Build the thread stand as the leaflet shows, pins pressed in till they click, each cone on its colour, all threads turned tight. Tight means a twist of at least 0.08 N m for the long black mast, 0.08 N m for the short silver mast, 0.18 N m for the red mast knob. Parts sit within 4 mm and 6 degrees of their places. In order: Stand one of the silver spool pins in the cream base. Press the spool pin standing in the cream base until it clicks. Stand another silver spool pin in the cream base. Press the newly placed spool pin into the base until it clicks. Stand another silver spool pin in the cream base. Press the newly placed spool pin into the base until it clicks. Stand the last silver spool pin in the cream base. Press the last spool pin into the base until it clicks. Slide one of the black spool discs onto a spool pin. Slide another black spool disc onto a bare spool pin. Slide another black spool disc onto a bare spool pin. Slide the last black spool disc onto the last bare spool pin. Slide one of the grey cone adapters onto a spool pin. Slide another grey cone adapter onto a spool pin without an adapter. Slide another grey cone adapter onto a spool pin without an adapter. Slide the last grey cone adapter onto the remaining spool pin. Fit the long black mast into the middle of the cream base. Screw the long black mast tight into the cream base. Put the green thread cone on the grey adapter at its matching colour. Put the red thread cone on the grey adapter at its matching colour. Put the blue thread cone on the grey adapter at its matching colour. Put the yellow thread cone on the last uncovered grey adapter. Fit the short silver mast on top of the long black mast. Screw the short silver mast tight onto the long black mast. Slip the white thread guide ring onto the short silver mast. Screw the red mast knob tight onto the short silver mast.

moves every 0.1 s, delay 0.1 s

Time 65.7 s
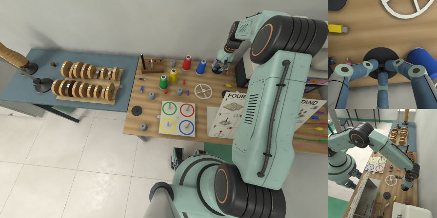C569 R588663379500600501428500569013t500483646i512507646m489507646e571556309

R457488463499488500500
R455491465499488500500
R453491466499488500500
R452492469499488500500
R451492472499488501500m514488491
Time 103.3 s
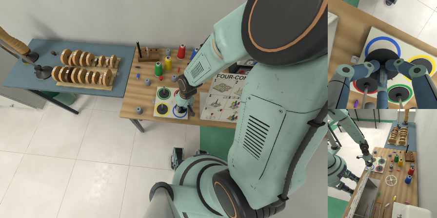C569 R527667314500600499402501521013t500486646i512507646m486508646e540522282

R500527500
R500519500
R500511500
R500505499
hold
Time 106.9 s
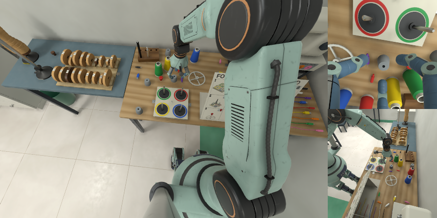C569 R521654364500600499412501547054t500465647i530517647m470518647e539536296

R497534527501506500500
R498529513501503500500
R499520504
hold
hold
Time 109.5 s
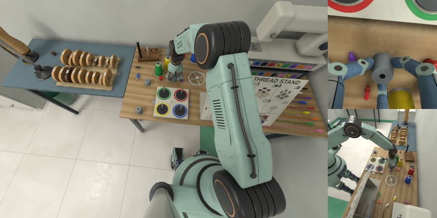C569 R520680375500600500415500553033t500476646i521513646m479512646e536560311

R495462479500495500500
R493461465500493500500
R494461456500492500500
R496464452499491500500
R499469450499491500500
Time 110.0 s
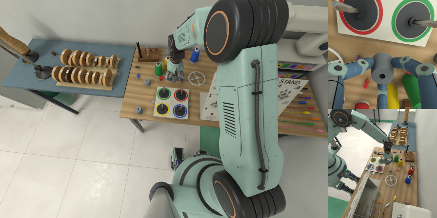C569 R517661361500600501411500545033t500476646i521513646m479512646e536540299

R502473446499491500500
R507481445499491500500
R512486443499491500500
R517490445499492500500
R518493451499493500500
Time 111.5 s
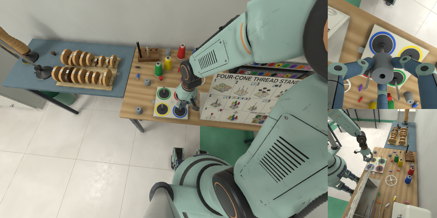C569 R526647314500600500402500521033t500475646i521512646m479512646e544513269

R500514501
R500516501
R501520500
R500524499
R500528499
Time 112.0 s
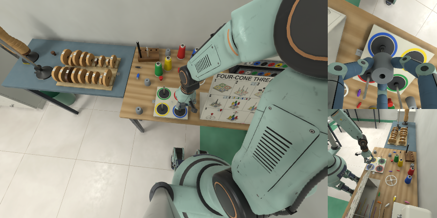C569 R526656314500600500402500521033t500475646i521512646m479512646e542518277

R500531500
R500527500
R500523500
R500516500
R500510500
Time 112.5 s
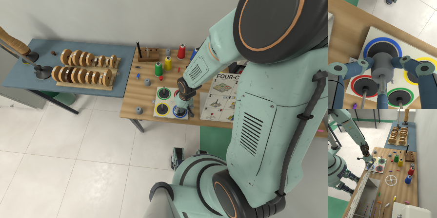C569 R526670314500600500402500521033t500475646i521512646m479512646e539526286

hold
R500501500
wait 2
Rt500508497i491494496m510495496
Rt500503499i497498499m503498499
Rt500499500i501500500m499500500
Rt500497500i503501500m497501500
Rt500496500i503502500m497502500
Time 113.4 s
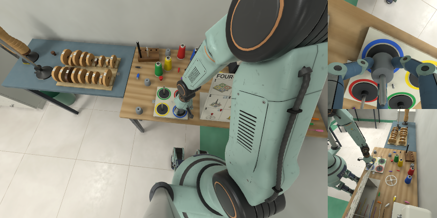C569 R526672314500600500402500521036t500474646i523513646m478513646e538527288

hold
Rt500498500i502501500m498501500
Rt500498500i502501500m498501500
hold
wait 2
R500485500
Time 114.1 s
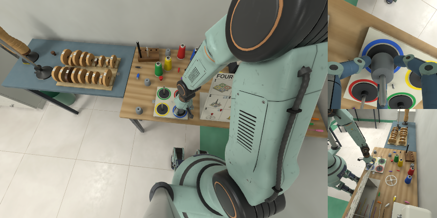C569 R526672314500600500402500521045t500469646i526515646m474515646e538528288

R500469500t500496500i504502500m496502500
R499454499500499500500
R495447499499498500500
R476455500499494500500
R456471501500490500500
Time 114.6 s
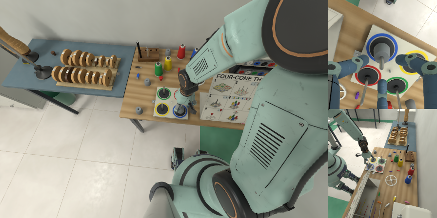C569 R524652314500600500402500518053t500466646i530517646m470517646e542515271

R443487501500487500500
R439499500499487500500
R441508500499487500500
R441514501500487501500
R442521501500487501500
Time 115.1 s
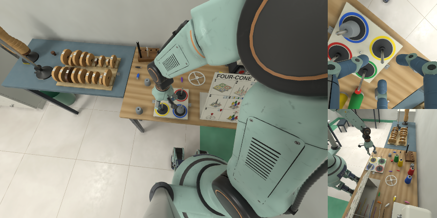C569 R494648315501600500400501495053t500466646i530517646m470517646e527520274

R446527500500487501500
R451533500500487501500
R457535500500488501500
R467530500500491501500
R478522500500494501500
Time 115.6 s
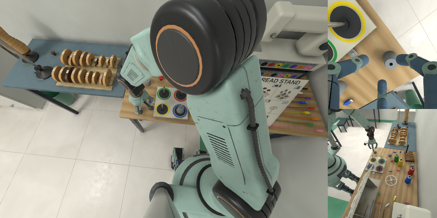C569 R469662315501600500403501474053t500466646i530517646m470517646e511532280

R489511501
R497504500
hold
hold
R499512502
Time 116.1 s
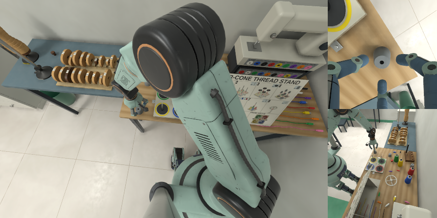C569 R463668315500600500405500469053t500466646i530517646m470517646e506537282

R498524503t500503500i496498500m503498500
R498527502i496498499m504498499
R499523500i497499500m503499500
R500514500t500503499i496498499m505498499
Rt500499500i501501500m499501500
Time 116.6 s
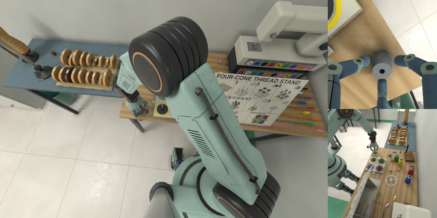C569 R463678316500600499405500469047t500468646i527516646m473516646e502544286

Rt500504499i496497499m505497499
Rt500503501i498499501m503498501
Rm503498501
Rt500503501i498499501m503498501
Rt500504500i496498500m504498500
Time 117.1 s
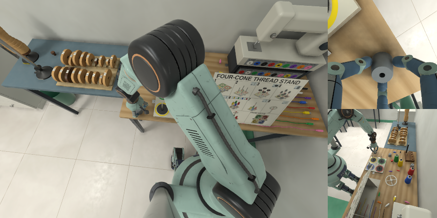C569 R463679316500600500405500469039t500472647i524514647m477513647e502545286

Rt500505500m505497500
Rt500501500i499499500m501499500
Rt500505498i494496498m506496497
Rt500509496i489493495m512493494
Rt500512495i485492493m514491493
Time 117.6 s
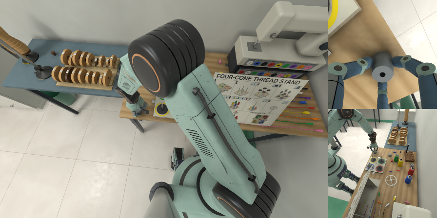C569 R463679316500600500405500469035t500474647i523513647m479513647e502545286

hold
hold
R502489500t500510496
R506477500500501500500
R515467501501504500500
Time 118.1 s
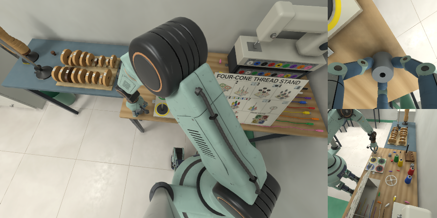C569 R463676316500600500405500469034t500475646i522513646m479512646e503544286

R525463501500506500500
R533461502500508500500
R536463502500508500500
R537465502499508500500
R538467502499508499500
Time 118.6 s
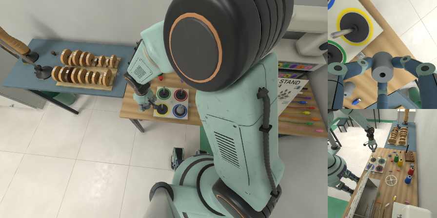C569 R479657317499600501402499481034t500475646i522513646m479512646e517528279

R538471503500508499500
R537479503500507499500
R529491502500505500500
R521500501500503500500
R511503500
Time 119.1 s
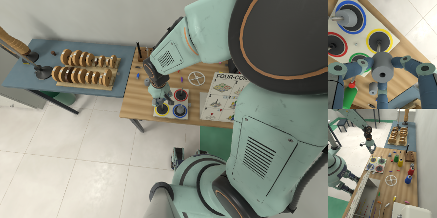C569 R498646317499600500400499494034t500475646i522513646m479512646e532517272

R503501501500501499500
hold
hold
R501504500
R501509499
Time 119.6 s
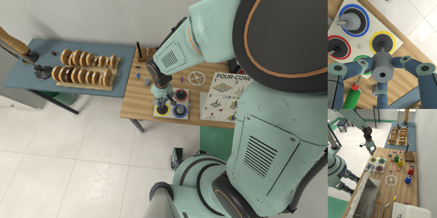C569 R499647318500600500400500495034t500475646i522513646m479512646e532517273

R501513500
R500516500
R500520500
R500525500
R500529500
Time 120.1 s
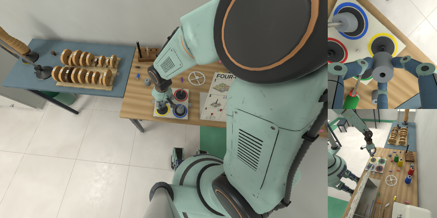C569 R499655318500600500400500495034t500475646i522513646m479512646e530521277

R500531500
R500527500
R500522500
R500516500
R500510500
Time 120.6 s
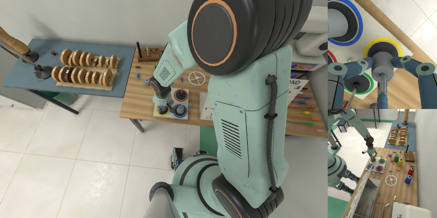C569 R499670318500600500400500495034t500475646i522513646m479512646e525529286

R500505500
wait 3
Rt500505498i493496497m507496497
Rt500499500i499500500m501500500
Rt500498500i502501500m498501500
Rt500496500i503502500m496502500
Rt500496500i503502500
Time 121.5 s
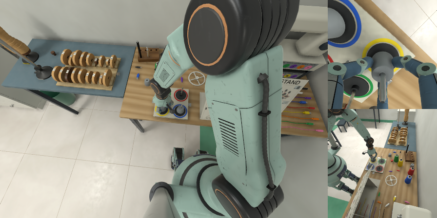C569 R499671318500600500400500495038t500473646i524514646m478513647e524531287

hold
Rm497501500
Rm498501500
Ri501500500
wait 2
R500487500
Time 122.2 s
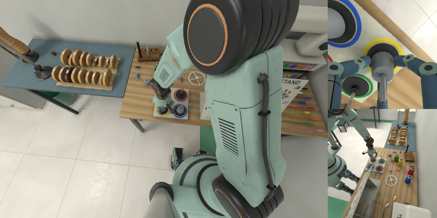C569 R499672318500600500400500495045t500469646i527515647m474515647e524531287

R500473500t500496500i504502500m496502500
R500459500
R499453502499500500500
R492459515
R484471530t500499500
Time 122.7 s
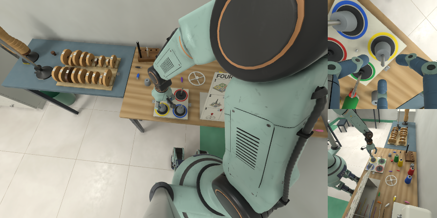C569 R499653319500600500400500495053t500466647i530517647m470517647e529522278

R479489541
R476504546500501500500
R475513548
R476518547
R478523545501501500500
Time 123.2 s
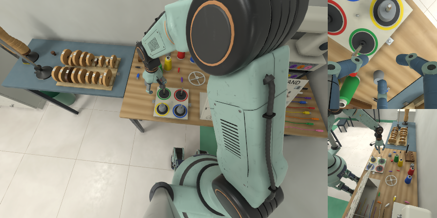C569 R487651342500600499400500495054t500465647i530517647m470517647e524530286

R479528543
R479529541
R481527536501501501500
R486522528
R491515519
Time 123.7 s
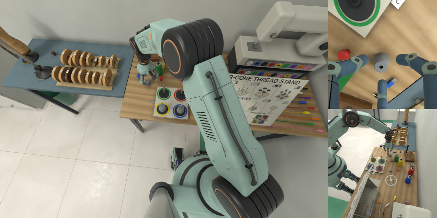C569 R477665363500600499400500497054t500465647i530517647m470517647e515553300

R496508510
hold
hold
hold
R498512502
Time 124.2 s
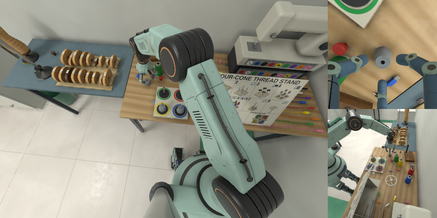C569 R475668367500600500400500497054t500465647i530517647m470517647e513560303

R497524504t500504500i496498500m503498500
R498528503t500503499i495498499m505498499
R499523501t500503500i497499500m503498500
R500513500t500503499i496498499m505497499
Rt500499500i501500500m500500501
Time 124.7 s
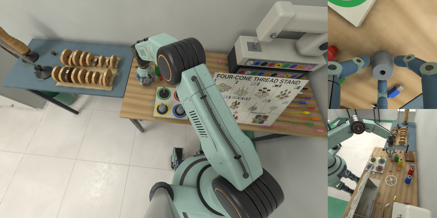C569 R474679368500600500400500497047t500468646i527516646m473515646e512568306

Rt500503499i495497498m505497498
Rt500503501i497498501m504498501
Rt500503501m504498500
Rt500503501i498499501m503499501
Rt500505500i496498500m504498500
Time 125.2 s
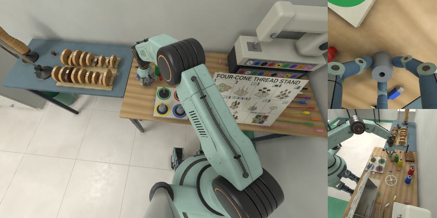C569 R474679368500600500400500497038t500472647i523513647m478513647e512568306

Rt500505500i495497500m501500500
Rt500502499i496498499m503498499
Rt500506497i491494496m509494496
Rt500510495i487492493m515491493
Rt500511496i487492493
hold
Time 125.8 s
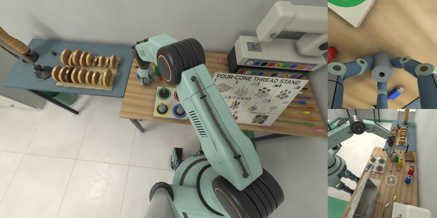C569 R474679368500600500400500497033t500474646i521513646m479511646e512568306

Ri488492494m514493494
hold
hold
R501489499
R504477497
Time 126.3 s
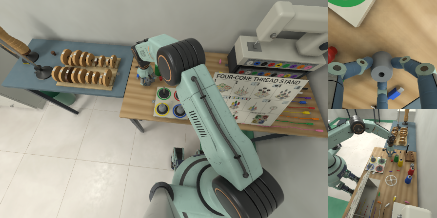C569 R474679368500600500400500497033t500474646i521512646m480511646e512568306

R511466491500502500500
R519462484500503499500
R525460480500503499500
R528461478499503500500
R530463477499504500500
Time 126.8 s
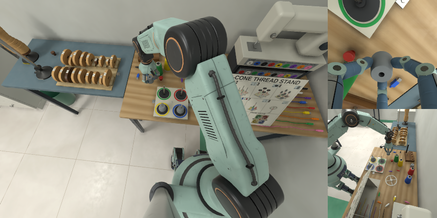C569 R482662362500600501400500500033t500474646i521512646m480511646e518550300

R531465476499504500500
R531473475499503500500
R530482476499503499500
R524493481
R517500486500501499500
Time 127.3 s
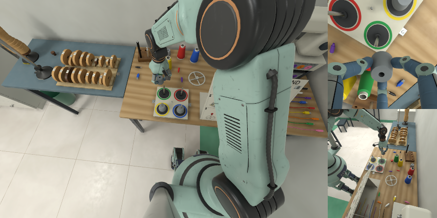C569 R497646349500600500400500507033t500474646i521512646m480511646e529530288

R509502493
hold
R500500500499500500500i489491495
R500500500
hold
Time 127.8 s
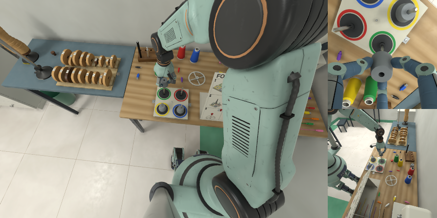C569 R502646345500600500400500508033t500474646i521512646m480511646e532527286

R500501500
R499505500
R499509500
R499512500
R500515500t500511496i487492494m512493494
